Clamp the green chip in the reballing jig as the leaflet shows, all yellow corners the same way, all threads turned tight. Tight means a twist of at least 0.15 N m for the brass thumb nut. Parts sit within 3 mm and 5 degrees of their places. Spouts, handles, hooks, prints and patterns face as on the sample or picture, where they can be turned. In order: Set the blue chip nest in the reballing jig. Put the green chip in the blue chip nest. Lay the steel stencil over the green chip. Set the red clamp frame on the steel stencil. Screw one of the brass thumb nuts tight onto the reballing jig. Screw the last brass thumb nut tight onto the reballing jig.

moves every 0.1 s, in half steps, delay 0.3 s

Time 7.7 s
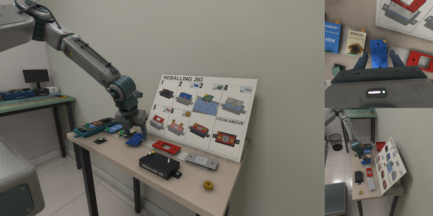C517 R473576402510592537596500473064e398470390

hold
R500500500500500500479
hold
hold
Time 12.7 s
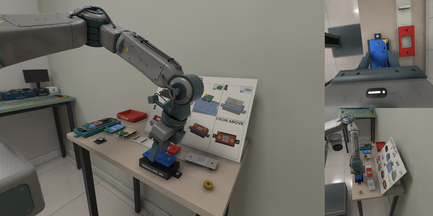C517 R496571359469592523559499581049e447475383

hold
hold
hold
R500502500
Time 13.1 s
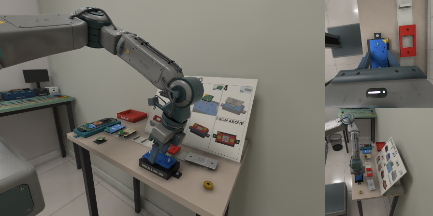C517 R496572359469592523559499581049e447476383

R500506500
R500508500
R500506500
R500504500
R500504500
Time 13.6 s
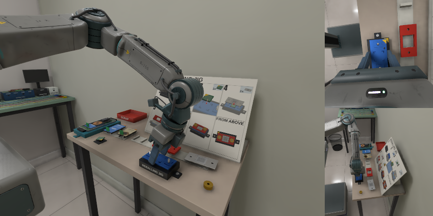C517 R496573359469592523559499581049e447476383

hold
hold
R500500500500498500511
hold
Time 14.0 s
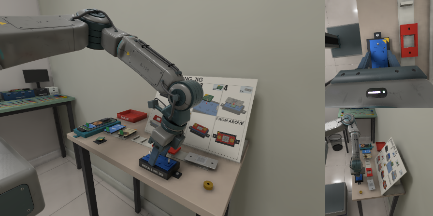C517 R496574359469592523559499581049e448477383

hold
hold
R500488500e496500501
R500474500500502500500
R495462504498504501500
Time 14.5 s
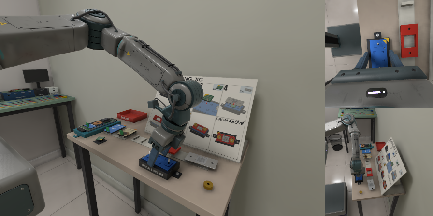C517 R496574359469592523558499581060e448477383

R487458511497508499482
R471470522497514499500
R454486534495524497500e435482521
R437496547495536497500e410484527
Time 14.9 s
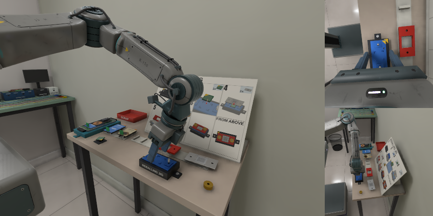C517 R495570359469592523560500580060e446474383

R423500556494544495500e390480524
R416500560494546495500e380476517
R416498560495546497500e377478510
R416500560497548499500e376478500
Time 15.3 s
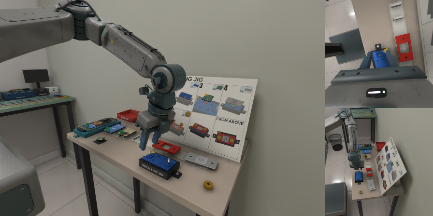C517 R486565366475594525573501569042e432469386

R416500560499548498500e375480489
R415500563501548497500e374478479
R417500562503548497500e375478469
R417500562504548499500e380482460
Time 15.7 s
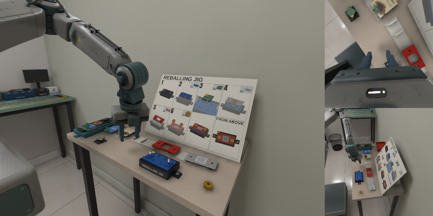C517 R468565379487595528592501539042e406464388

R418500560504546499500e388480452
R427500553506540500500e407482452
R441502544506534500500e428490460
R462514531504524501500
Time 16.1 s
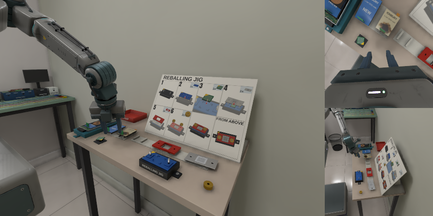C517 R450566392499595532600499505042e379460382

R477526520502514499500
R490528507
R496524501
R502516499
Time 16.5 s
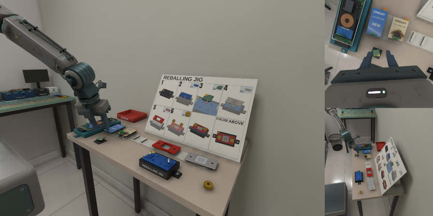C517 R436567401507593535598500480042e363458374

R502508499
hold
hold
R500500500
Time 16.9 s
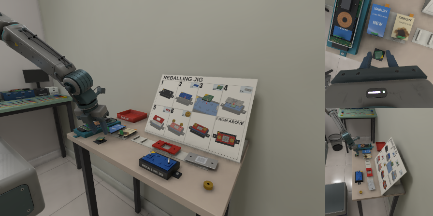C517 R435572402509593535597499477042e362462375

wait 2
R500508500501498502500
R498516501501496502500
R498518501500494500500
R497516499502494499500
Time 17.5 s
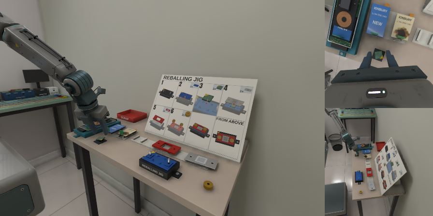C517 R435572402509593535597499477042e362462376

R497514499e496520508
R500510500e497516505
R500506500e499508503
Re501504502
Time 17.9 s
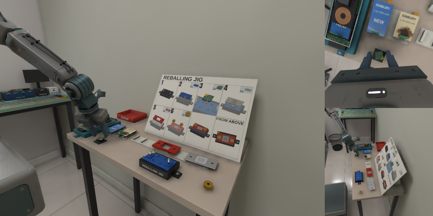C517 R435576402507593536598500481042e363466378

R500502500
hold
hold
R502500499500500500481
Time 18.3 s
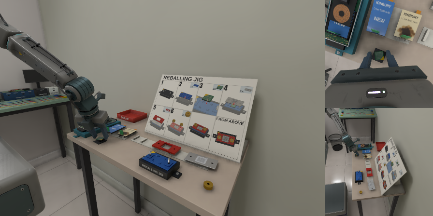C517 R434577402507593536598500481042e362468378

hold
hold
hold
hold
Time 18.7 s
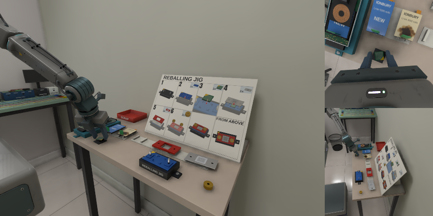C517 R434577402507593536598500481026e362468379

hold
R500486500
R500470500
R501454497500498500500
R507446496500492500500e508454479
R515456489500480500500e521470493
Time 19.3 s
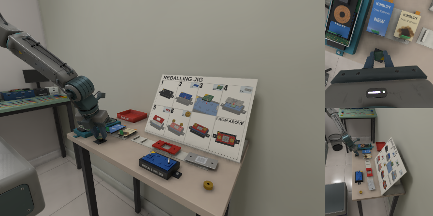C517 R435576402507593536598500481026e362467378

R525476479498466501500e538492515
R539492471498450501500e564510536
R547498464501440502500e584518545
R552500460501434502500e594522546
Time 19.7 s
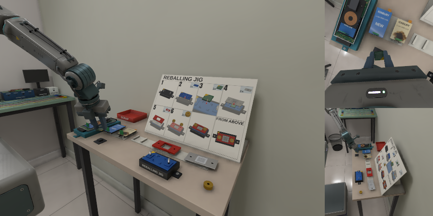C517 R437566400503593536600500492026e364459375

R554500460500432500500e596522539
R552500460500432500500e594520531
R552500458500432500500e589520524
R552500458500432500500e586524519
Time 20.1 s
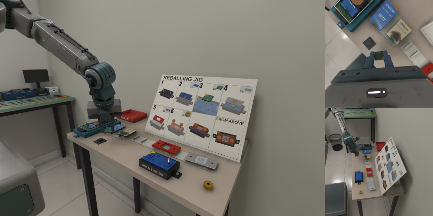C517 R447565393487593534593500536026e380462383

R552500460500432500500e580524514
R552500460500432500500e573524510
R554500460500432500500e567522506
R554500460500432500500e561520501
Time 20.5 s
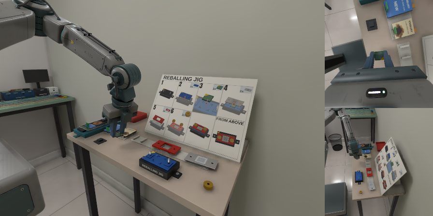C517 R459565384472593524564499577026e400466389

R552500460500432500500e555522501
R552500460500432500500e546518500
R552500458500432500500e542516499
R554500458500432500500e537512497
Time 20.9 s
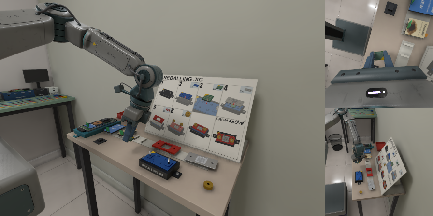C517 R470565375464593508519499598026e414471390

R554500460500432500500e530510497
R552500460500432500500e525512498
R551500461500434500500e520508498
R547500464502440499500e516504497
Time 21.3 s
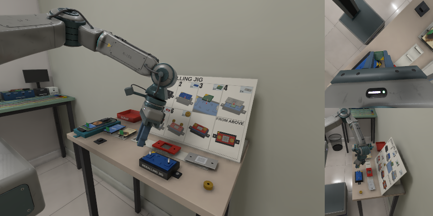C517 R482565367465593489469499595026e424474390

R540502468502448499500e512504498
R529510478499462498500
R519522488499476498500
R508526493500488500500
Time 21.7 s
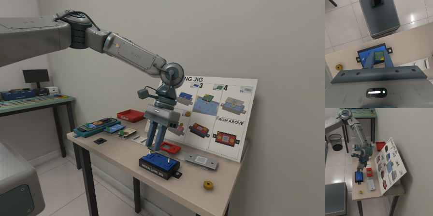C517 R493565359473593476429498571026e429476390

R501524497
R500516500
R500510500
hold
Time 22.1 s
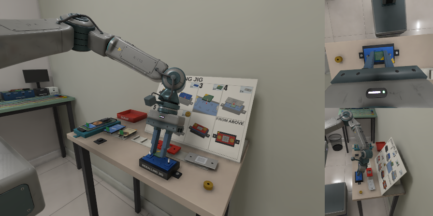C517 R496570356478593472419499559026e431478390

hold
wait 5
R500502500
R500506500499502498500
R500506500
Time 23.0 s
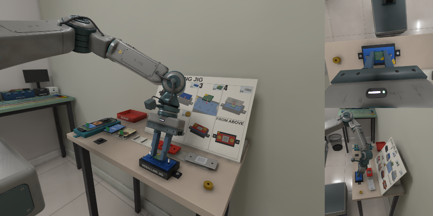C517 R496572356478593472419499559026e432479390

R500506500
R502504499
R502504499
hold
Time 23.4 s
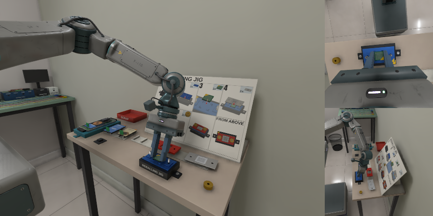C517 R496573356478593472420500560026e432480390

R500504500
hold
hold
R500502500500500500510
R500502500500500500506
